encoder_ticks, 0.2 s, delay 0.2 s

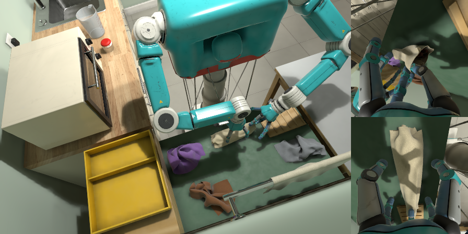R joints 53 16 -79 97 53 -86 -42, 312 -15 827, 0 0 -100, -67 74 0, 113, tips 0 -64 124, 63 0 124, 0 63 123, -63 0 124. L joints 30 46 -68 110 69 -37 -32, 311 79 831, 2 -70 -71, -8 71 -70, 0, tips 0 6 126, 75 0 122, 0 -6 128, -75 0 122. Torso joints 540. Base. Camera 670 -264 1773, -48 0 -88, 25 96 -14
2647,2232,1148,3151,2650,1068,1566,113,0,-64,124,63,0,124,0,63,123,-63,0,124,2389,2577,1275,3296,2836,1623,1687,0,0,6,126,75,0,122,0,-6,128,-75,0,122,540,0,0,2048

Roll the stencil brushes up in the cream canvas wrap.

2633,2220,1133,3114,2634,1096,1551,114,0,-64,123,64,0,124,0,64,123,-64,0,124,2392,2581,1280,3310,2830,1615,1702,1,0,-17,111,76,0,122,0,27,107,-75,0,122,540,0,0,2048
